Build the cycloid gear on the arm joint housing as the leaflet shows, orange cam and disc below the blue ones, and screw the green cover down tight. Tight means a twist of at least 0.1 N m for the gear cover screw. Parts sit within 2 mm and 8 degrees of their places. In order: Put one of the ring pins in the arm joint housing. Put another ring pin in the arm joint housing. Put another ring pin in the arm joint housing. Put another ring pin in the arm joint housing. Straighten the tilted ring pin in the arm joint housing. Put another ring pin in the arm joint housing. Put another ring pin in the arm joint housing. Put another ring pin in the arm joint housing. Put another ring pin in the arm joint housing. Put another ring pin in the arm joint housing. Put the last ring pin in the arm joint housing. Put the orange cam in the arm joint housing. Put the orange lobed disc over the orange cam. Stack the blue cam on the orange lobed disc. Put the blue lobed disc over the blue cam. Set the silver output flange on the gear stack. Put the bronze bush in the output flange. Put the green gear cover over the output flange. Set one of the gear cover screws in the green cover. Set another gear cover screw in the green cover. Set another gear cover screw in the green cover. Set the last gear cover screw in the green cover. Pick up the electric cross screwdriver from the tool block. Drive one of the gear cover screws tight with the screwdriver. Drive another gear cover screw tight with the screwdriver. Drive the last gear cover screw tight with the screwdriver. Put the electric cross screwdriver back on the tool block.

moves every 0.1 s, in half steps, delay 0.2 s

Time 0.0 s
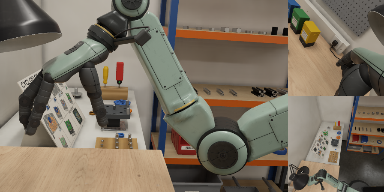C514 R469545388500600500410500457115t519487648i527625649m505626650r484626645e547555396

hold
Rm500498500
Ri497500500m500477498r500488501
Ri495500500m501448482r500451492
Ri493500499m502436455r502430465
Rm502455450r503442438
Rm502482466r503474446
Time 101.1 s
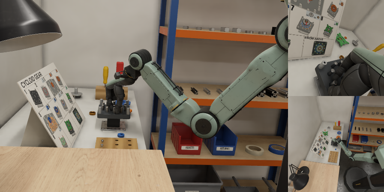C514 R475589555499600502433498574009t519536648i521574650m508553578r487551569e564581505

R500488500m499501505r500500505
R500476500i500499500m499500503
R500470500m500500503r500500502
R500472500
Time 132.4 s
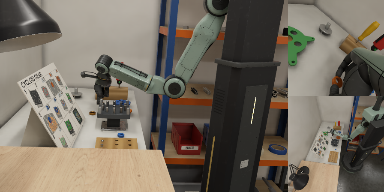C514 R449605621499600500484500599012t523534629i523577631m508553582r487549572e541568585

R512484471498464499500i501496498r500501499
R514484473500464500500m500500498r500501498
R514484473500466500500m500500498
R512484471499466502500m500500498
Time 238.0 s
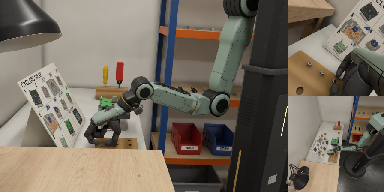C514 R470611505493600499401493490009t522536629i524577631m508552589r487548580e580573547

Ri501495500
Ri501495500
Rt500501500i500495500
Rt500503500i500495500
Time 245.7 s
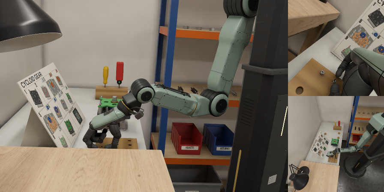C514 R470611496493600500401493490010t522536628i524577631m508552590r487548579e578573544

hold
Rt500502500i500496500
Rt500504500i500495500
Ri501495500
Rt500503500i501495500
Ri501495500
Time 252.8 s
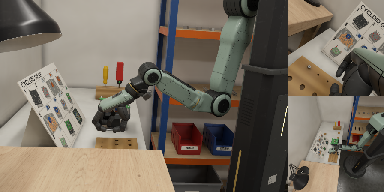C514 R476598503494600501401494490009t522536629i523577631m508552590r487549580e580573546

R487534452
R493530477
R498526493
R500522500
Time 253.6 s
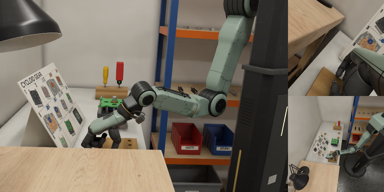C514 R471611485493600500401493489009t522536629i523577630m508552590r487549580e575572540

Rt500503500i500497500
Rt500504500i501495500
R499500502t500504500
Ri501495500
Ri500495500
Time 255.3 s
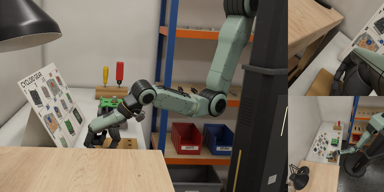C514 R471609486493600499401493489000t522542629i525565631m508552584r487549574e575572540

R506454538
R509452560
R511456580501504498500
R512462591
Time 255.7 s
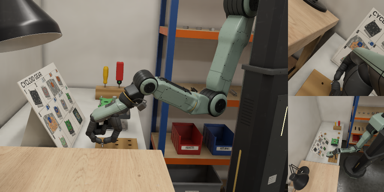C514 R472600491493600499401492490000t522542629i525565631m508552583r487550573e575572541

R514468592500504500500
R514470595500506500500
R514470595501506498500
R514472595501506498500
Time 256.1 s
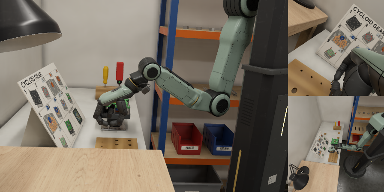C514 R475592511492600499401492494000t522542629i525565631m508552583r487550573e580573547

R514472595
R513472597501504498500
R513470597503506500500
R514470595503506500500
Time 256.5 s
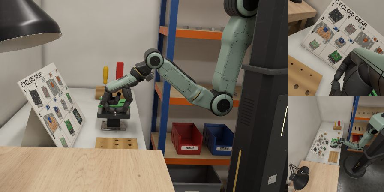C514 R479585532493600499400493497000t522542629i525565631m508552583r487550573e585574552

R514472595501506498500
R513472594
R511472595501504498500
R513478597501506498500
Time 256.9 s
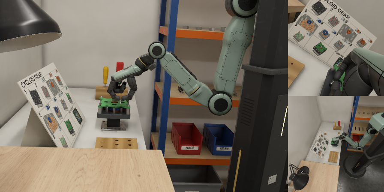C514 R482579554493600500400493501000t522542629i525565631m508552583r487550573e586574554

R515484598503506500500
R514500590503504500500
R511520577
R506534553500502500500
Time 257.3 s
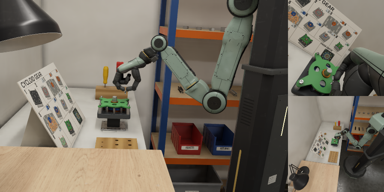C514 R485574575493600500400493504000t522542629i525565631m508552583r487550573e583574558

R503540528
R503530510
R500514503
hold
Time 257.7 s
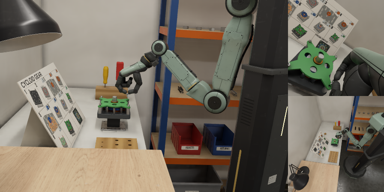C514 R486582585493600500400493505000t522542629i525565631m508552583r487550573e585574559

R500500500
hold
hold
R500502500500500503500
R500508500
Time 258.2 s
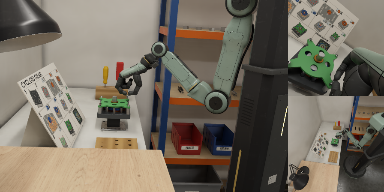C514 R486583585493600500400493505000t522542629i525565631m508552583r487550573e586574559

R502512501499500502500
R502514501
R500512500
R498506499
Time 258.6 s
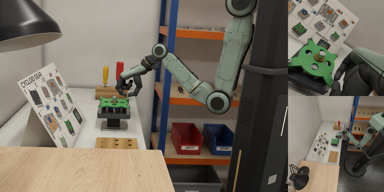C514 R487585586492600500400492505000t522542629i525565631m508552583r487550573e588574558

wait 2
Rt501501500i500499500
Rt500501500i500501500
Rt500499500
hold
Rt500498500i500502500
hold
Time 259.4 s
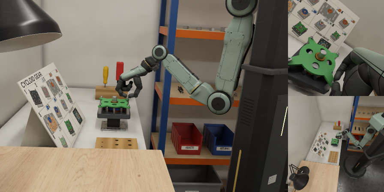C514 R486586585491600500401491505000t521541629i525565631m508552582r487550573e589575558

Rt500494500i499505500
Rt501491501i499510500m500500503r500499503
Rt501494500i499509500m500499504r500499505
Rt501499500m500500505
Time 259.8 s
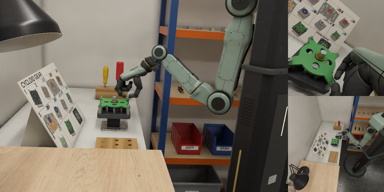C514 R486586585491600500400491505005t521537629i524569631m508552583r487549574e589575558

R502492501t500503500m500500504r500500503
R502478501m500501503
R500468500r500500501
R498466499
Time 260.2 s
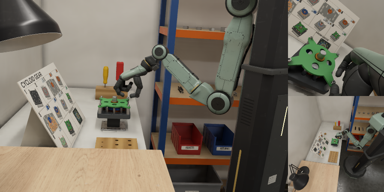C514 R487584585491600500400491505011t522535629i524577631m508552588r487549579e589575558

R500474500
R500488500
hold
R500500500
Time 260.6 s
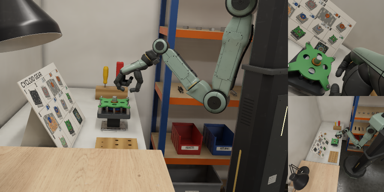C514 R486578585491600500401491505010t522536629i524577631m508553589r487549579e585574559

hold
Rt500500501i499502502m500500501
Rt501492510i499511513m499501514
Rt501476518i500529519m498511537
Rt501464517i503540514m499545553
Rt498465508i506533504m501569542
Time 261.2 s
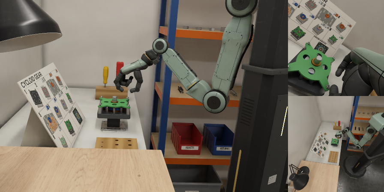C514 R486578585491600500401491505019t523531636i522585641m508552599r487549579e585574559

Rt498476501i507517499m502550521
Rt497489499i505506499m501527502
Rt498495499m501512500
hold
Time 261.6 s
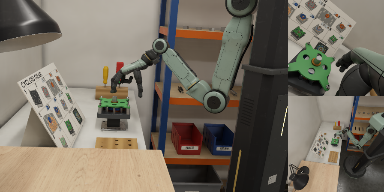C514 R486578585491600500401491505111t521490648i529624649m508616651r487549579e585574559

Rm500504500
hold
R500496500
R500486500e500488500
R500474500e500474500
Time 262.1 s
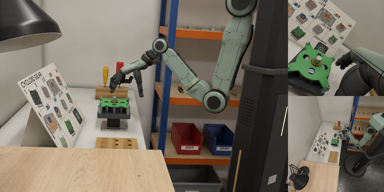C514 R486578585491600500401491505115t519488648i531625649m508626650r487549579e585574559

R500466500e500464500
R500458500e497460500
R500448500e492458504
R500452500e496460502
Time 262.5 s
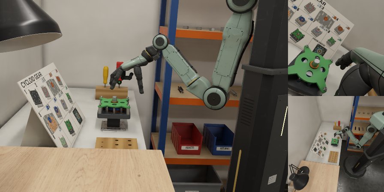C514 R486573585491600500401491505115t519487648i531625649m508626650r487549579e584569560

R500460500e500460500
R500462500e500460500
R500460500e500460500
R500462500e500460500
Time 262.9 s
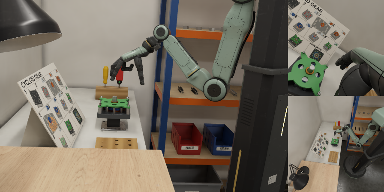C514 R486562585491600500401491505115t519487648i531625649m508626650r487549579e584560560

R500460500e500460500
R500460500e500460500
R500462500e501460498
R500462500e501460498
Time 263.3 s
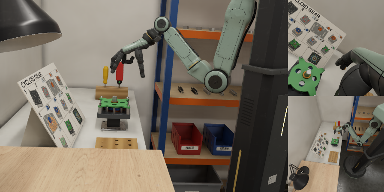C514 R486554585492600500400492505115t519487648i531625649m508626650r487549579e583551560

R500458500e500460500
R500460500e500460500
R500462500e500460500
R500462500e500460500
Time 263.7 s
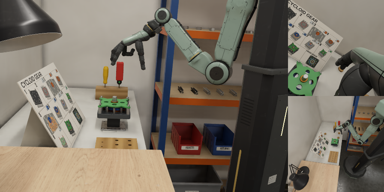C514 R486545585491600500401491505115t519487648i531625649m508626650r487549579e584542560

R500460500e500460500
R500464500e503460500
R500472500e508460496
R502482501e507472498
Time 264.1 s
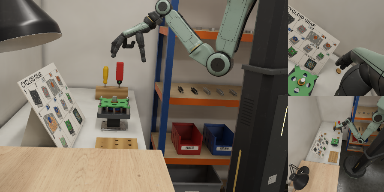C514 R486536585491600500400491505115t519487648i531625649m508626650r487549579e584533560

hold
hold
hold
hold
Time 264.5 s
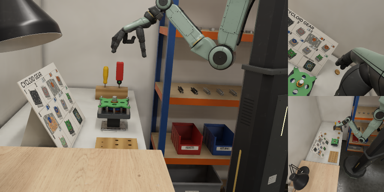C514 R487532586491600500401491505115t519487648i531625649m508626650r487549579e585527559

hold
R497502520500502500500t500501500i500496501m500498500
R491506544500506500500t500505501i500492501m500494500
R487512569500514500500t500508501i500490500m500491500
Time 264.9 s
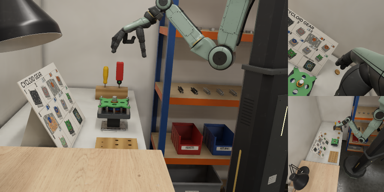C514 R486532586491600500401491505115t519488648i531625649m508625650r487549579e585528559

R483514583501526498500t500510501i500490500m500490500
R485514584500534497500t500510500i500491500m500490500
R486512576501536498500t500510500i500490500m500490500
R486512573501536498500t500510500i500490500m500489500
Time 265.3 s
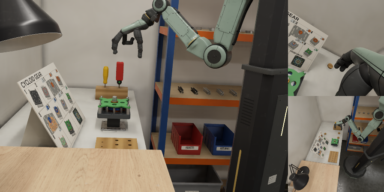C514 R483535602493600500402493520097t520498649i530612650m508615650r487549579e581527563

R488512574501538498500t500511500i500490500m500489500
R486512576501538498500t500509500i500496500m500495500
R485512574501538498500t500503500i500497500m500495500
R485512574501538498500t500502500
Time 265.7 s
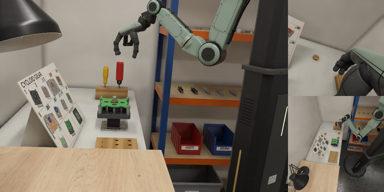C514 R481538619495600501412495546070t520511649i530599650m508601650r487549579e576525567

R485510574501538498500t500503500i500497500m500497500
R486510573501538498500t499500500i500499500m500499500
R488512574501538498500t500501500i500499500m500499500
R486512576501538498500i500501500m501500500
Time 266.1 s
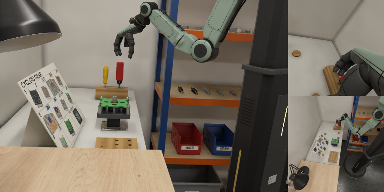C514 R477540635497600502428497570064t520515649i530597650m508598650r487549579e569523573

R485512574501536498500
R485512574500536500500
R485510574500538500500
R485510574501538498500m499500500
